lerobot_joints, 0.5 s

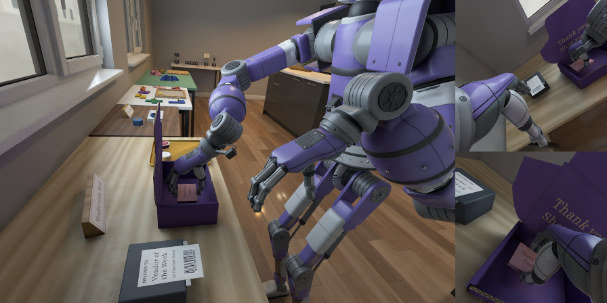R joints 81 11 -102 82 26 -68 93, 500 50 65, 0 0 -100, 100 0 0, 50, tips 16 14 124, 21 79 125, 4 79 125, -13 78 121. L joints 5 27 20 144 33 -97 11, 338 290 221, 0 0 -100, -100 0 0, 96, tips 15 12 123, 21 -106 124, 4 -106 125, -13 -107 122. Torso joints 497. Camera 535 592 461, -23 -87 -43, -97 21 10
{"right_j1.pos": 80.7, "right_j2.pos": 10.5, "right_j3.pos": -102.2, "right_j4.pos": 81.8, "right_j5.pos": 26.3, "right_j6.pos": -67.9, "right_j7.pos": 92.7, "right_grip.pos": 52, "right_thumb_x.pos": 15.7, "right_thumb_y.pos": 13.5, "right_thumb_z.pos": 124.1, "right_index_x.pos": 20.9, "right_index_y.pos": 78.9, "right_index_z.pos": 125.0, "right_middle_x.pos": 3.6, "right_middle_y.pos": 78.8, "right_middle_z.pos": 125.1, "right_ring_x.pos": -12.6, "right_ring_y.pos": 78.5, "right_ring_z.pos": 121.3, "left_j1.pos": 5.4, "left_j2.pos": 27.4, "left_j3.pos": 19.8, "left_j4.pos": 143.6, "left_j5.pos": 33.0, "left_j6.pos": -96.7, "left_j7.pos": 11.1, "left_grip.pos": 100, "left_thumb_x.pos": 15.0, "left_thumb_y.pos": 12.0, "left_thumb_z.pos": 123.1, "left_index_x.pos": 21.1, "left_index_y.pos": -105.6, "left_index_z.pos": 124.2, "left_middle_x.pos": 4.0, "left_middle_y.pos": -106.2, "left_middle_z.pos": 125.3, "left_ring_x.pos": -12.6, "left_ring_y.pos": -106.9, "left_ring_z.pos": 121.5, "t1.pos": 496.6}

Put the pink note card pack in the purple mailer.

{"right_j1.pos": 79.0, "right_j2.pos": 9.9, "right_j3.pos": -102.4, "right_j4.pos": 79.4, "right_j5.pos": 24.7, "right_j6.pos": -66.2, "right_j7.pos": 93.0, "right_grip.pos": 37, "right_thumb_x.pos": 15.4, "right_thumb_y.pos": 27.5, "right_thumb_z.pos": 122.3, "right_index_x.pos": 20.9, "right_index_y.pos": 71.9, "right_index_z.pos": 124.2, "right_middle_x.pos": 3.8, "right_middle_y.pos": 73.4, "right_middle_z.pos": 124.1, "right_ring_x.pos": -12.5, "right_ring_y.pos": 76.1, "right_ring_z.pos": 120.9, "left_j1.pos": 5.4, "left_j2.pos": 27.4, "left_j3.pos": 19.8, "left_j4.pos": 143.5, "left_j5.pos": 33.0, "left_j6.pos": -96.7, "left_j7.pos": 11.1, "left_grip.pos": 100, "left_thumb_x.pos": 15.0, "left_thumb_y.pos": 12.0, "left_thumb_z.pos": 123.1, "left_index_x.pos": 21.1, "left_index_y.pos": -105.6, "left_index_z.pos": 124.2, "left_middle_x.pos": 4.0, "left_middle_y.pos": -106.2, "left_middle_z.pos": 125.3, "left_ring_x.pos": -12.6, "left_ring_y.pos": -106.9, "left_ring_z.pos": 121.5, "t1.pos": 496.6}
